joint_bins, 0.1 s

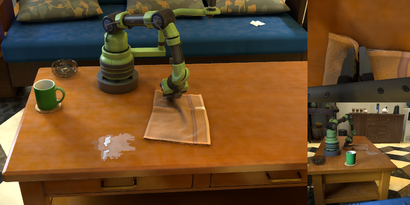R joints -44 66 95 5 61 -5, 142 208 28, -55 -14 -82, -25 97 1, 7. Camera 1489 35 866, -84 7 -54, 7 100 1

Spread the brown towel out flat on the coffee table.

129 128 130 128 126 127 17
